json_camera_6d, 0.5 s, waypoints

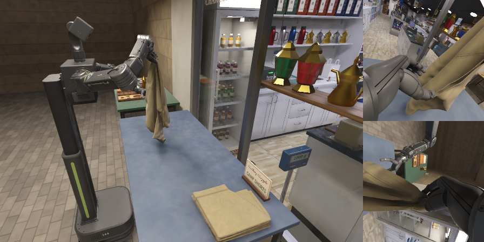R -166 -373 1224, 57 40 72, -64 -33 69, 0, tips 17 43 100, 19 52 107, 3 44 104, -11 40 102, -23 42 92. L -255 -176 1453, 26 72 -65, -96 11 -26, 48, tips 13 -9 105, 17 -70 105, 3 -70 105, -11 -70 102, -23 -71 92. Base. Camera 835, 0 -90 -43
{"right": {"position": [-0.166, -0.373, 1.224], "rotation": [-0.518, 0.853, -0.069, -0.642, -0.334, 0.691], "gripper": 0.000, "thumb": [0.017, 0.043, 0.100], "index": [0.019, 0.052, 0.107], "middle": [0.003, 0.044, 0.104], "ring": [-0.011, 0.040, 0.102], "little": [-0.023, 0.042, 0.092]}, "left": {"position": [-0.255, -0.176, 1.453], "rotation": [0.116, -0.687, -0.717, -0.960, 0.108, -0.259], "gripper": 0.048, "thumb": [0.013, -0.009, 0.105], "index": [0.017, -0.070, 0.105], "middle": [0.003, -0.070, 0.105], "ring": [-0.011, -0.070, 0.102], "little": [-0.023, -0.071, 0.092]}, "base": [0.000, 0.000, 0.000]}

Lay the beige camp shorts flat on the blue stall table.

{"right": {"position": [-0.166, -0.373, 1.223], "rotation": [-0.518, 0.853, -0.070, -0.642, -0.333, 0.691], "gripper": 0.000, "thumb": [0.019, 0.071, 0.079], "index": [0.016, 0.023, 0.092], "middle": [0.004, 0.035, 0.099], "ring": [-0.011, 0.040, 0.102], "little": [-0.023, 0.042, 0.092]}, "left": {"position": [-0.234, -0.114, 1.385], "rotation": [0.064, -0.723, -0.688, -0.979, 0.088, -0.184], "gripper": 0.048, "thumb": [0.013, -0.009, 0.105], "index": [0.017, -0.070, 0.105], "middle": [0.003, -0.069, 0.105], "ring": [-0.011, -0.070, 0.102], "little": [-0.023, -0.071, 0.092]}, "base": [0.000, 0.000, 0.000]}
